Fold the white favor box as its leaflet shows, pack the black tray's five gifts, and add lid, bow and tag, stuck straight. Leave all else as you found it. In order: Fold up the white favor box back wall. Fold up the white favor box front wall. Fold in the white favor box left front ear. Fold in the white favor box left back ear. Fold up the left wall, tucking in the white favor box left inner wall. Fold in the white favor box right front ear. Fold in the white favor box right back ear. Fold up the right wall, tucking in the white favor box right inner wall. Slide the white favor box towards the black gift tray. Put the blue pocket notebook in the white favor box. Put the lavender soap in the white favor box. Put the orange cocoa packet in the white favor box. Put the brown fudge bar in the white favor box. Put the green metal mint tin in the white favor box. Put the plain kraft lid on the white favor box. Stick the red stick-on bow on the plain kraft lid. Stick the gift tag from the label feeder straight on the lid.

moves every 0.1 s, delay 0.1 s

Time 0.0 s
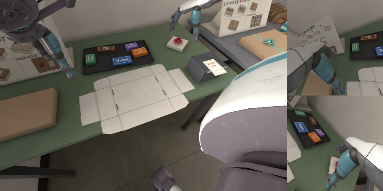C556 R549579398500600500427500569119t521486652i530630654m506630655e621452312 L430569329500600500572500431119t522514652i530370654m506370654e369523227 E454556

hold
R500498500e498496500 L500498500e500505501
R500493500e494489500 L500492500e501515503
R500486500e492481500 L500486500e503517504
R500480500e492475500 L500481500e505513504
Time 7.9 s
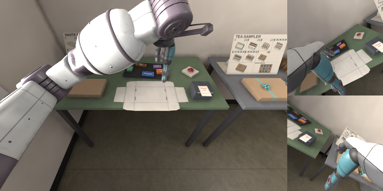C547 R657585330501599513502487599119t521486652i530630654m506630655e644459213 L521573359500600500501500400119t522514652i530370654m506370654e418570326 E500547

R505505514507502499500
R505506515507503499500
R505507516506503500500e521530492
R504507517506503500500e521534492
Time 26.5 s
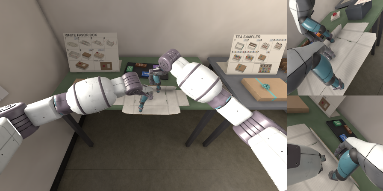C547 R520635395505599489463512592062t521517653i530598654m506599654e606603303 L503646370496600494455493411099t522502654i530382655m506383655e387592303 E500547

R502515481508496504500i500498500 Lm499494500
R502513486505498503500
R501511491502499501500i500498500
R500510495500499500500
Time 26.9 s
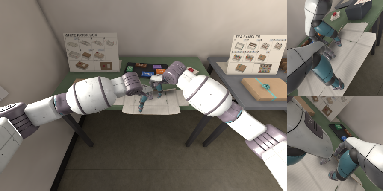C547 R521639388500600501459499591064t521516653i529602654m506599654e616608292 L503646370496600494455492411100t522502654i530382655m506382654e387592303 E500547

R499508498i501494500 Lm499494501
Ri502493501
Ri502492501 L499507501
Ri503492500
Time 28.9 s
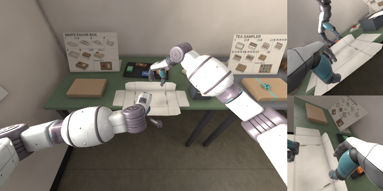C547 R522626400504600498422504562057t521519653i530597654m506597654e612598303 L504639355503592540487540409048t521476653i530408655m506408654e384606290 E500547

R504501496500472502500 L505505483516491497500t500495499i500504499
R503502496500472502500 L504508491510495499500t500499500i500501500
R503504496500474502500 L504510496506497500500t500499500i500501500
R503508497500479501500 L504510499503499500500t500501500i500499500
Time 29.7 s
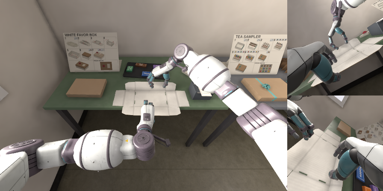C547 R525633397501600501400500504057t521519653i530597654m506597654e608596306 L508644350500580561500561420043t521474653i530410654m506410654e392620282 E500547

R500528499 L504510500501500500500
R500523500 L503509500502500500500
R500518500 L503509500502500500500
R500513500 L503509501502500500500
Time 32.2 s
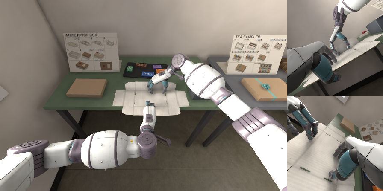C547 R525646398500600500400500504058t521519653i530596655m506597654e606601305 L511650356500577564500564423043t521474653i530410654m506410654e395622283 E500547

L500480510t500501500i500504500m500504500e499491510
Ri500502500 L500478510m500504500e499491510
L500479512i500504500m500504500e500491509
Rt500501501 L500480515t500499500i500504500m500504500e500491510
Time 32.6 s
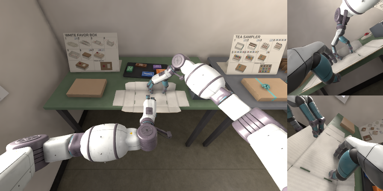C547 R525646398500600500400500504058t521519653i530597654m506597654e606601305 L510642361500577564500564423043t521477653i530413654m506414654e395619287 E500547

L501484518501500500500t500499500i500504500m500504500e501491510
Ri500502501 L501488521i500504500m500504500
L500495523502500500500i500504500m500504500
L500503524504500500500i500504500m500504500
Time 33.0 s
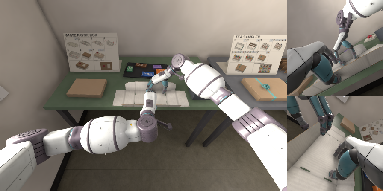C547 R525646398501600500400501504057t521519654i530597654m506597654e606601305 L511635368500576565500565424042t521481653i529418654m506418654e396615291 E500547

L500510523505500500500i500504500m500504500e502500502
R500513500500500500500 L500514521506500499500t501494500i500501500m499500500e502501501
L500513515505500499500t501490499i500503499m500501499
Rt500500499 L500510510t501488499i500504499m500502499
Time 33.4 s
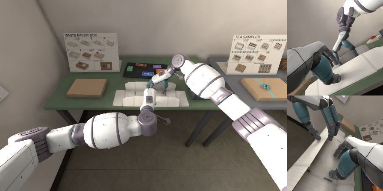C547 R525646398500600500400500504057t521519654i530597655m506597654e606601305 L511637377500572570500570428036t521479653i529423654m506423654e397615293 E500547

L499509509502500500500t502488499i500504499
Lt503489499i500504499m500502500
Rt502500500 Lt503490499i500504499m500503500
Ri502502500 Lt503490499i500504499m500503500
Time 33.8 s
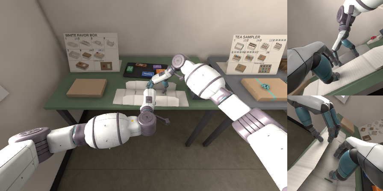C547 R525646398500600501400500504058t520519653i529597655m506597654e606601305 L511638378501571571500571429025t520471652i529427653m506424653e397615292 E500547

Lt502490499i500504500m500503500
L500504504i500503500
Rt503500501 L499496501497500500500t501498500i500496501m500497500
Rt503501501 L497486497493500500500t500507501i500486502m500489501
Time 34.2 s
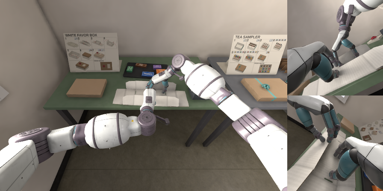C547 R525646398500600501400500504058t520519653i530597654m506597654e606601305 L511638378501570571500571430011t521461651i529432653m506428653e397615292 E500547

L494476492489500501500t500512502i500480502m500484501e493486508
L491472488487500501500t499512502m500487501e490482510
L485476485485501501500t500509501e484481506
Ri501501501 L478484482483502501500t500504500e477481501
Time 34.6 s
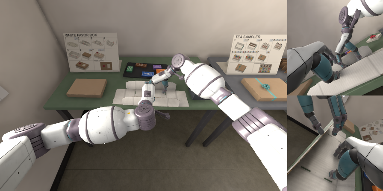C547 R525646398500600501400500504058t521519653i530597654m506597654e606601305 L508629374500580560499560420038t521471653i529413655m506413654e394610295 E500547

L468492479481503501500t500500499e468479494
L460498477479504502500t500499500e461476488
Rt503501500 L456502476479505502500t500499500e457473483
Ri500501500 L455504476479505501500e457472480
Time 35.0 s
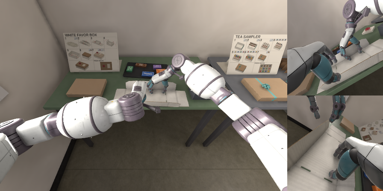C547 R525646398500600501400500504058t521519653i530597655m506597654e606601305 L495625364501593537495537407043t521474653i529411655m506411655e381601292 E500547

L456504477479504501500e461473479
L460504479480504502500e466474480
L470503485485503501500e476480485
L481503491490502501500e485487491
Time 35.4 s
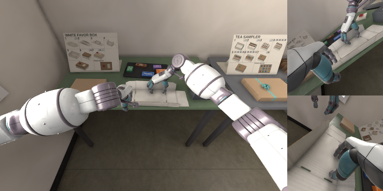C547 R525646398500600501400500504058t521519653i530597655m506597654e606601305 L477627352500600509487509401043t521474653i529411655m506411655e364590283 E500547

L491503496
L498501500498500500500
Rt504501501
hold
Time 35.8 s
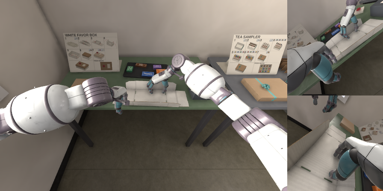C547 R525646398500600501400500504058t521519653i530597654m506597654e606601305 L472627348500600500486500401043t521474653i529411655m506411655e360586280 E500547

Ri500500501 L499501502
Rt504501500 L495502506500502500500
L492506510500503500500
L494521510
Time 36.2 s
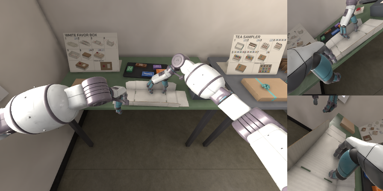C547 R525646398500600501400500504058t521519654i530597655m506597654e605601305 L471627349500600500484500401043t521474653i529411655m506411655e359586280 E500547

L498534510
L499532518
Rt504502500i500501500 L499521527e507504506
L503511532
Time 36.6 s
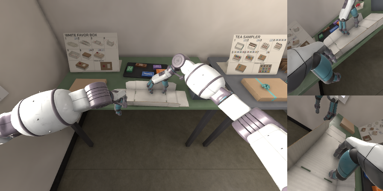C547 R525646398500600501400500504058t521518653i530597655m506597654e606601305 L469638354500600500483500401042t521474653i529412655m506412654e360590278 E500547

L510512534i500498500
L520506532m500499500
L527500525t500498500i500502500m500502500
L532500514t500495500i500505500m500505500e526507523
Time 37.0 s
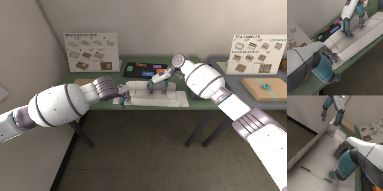C547 R525646398500600501400500504058t522519653i530597655m506597654e606601305 L473641368500600499483499401043t521474653i529411655m506411655e367592285 E500547

L531501506i500505500
L523501501t500496500i501505500m500505500
L513501499t500496500i501505500m500505500
L507501498t500496500i500505500m500505500
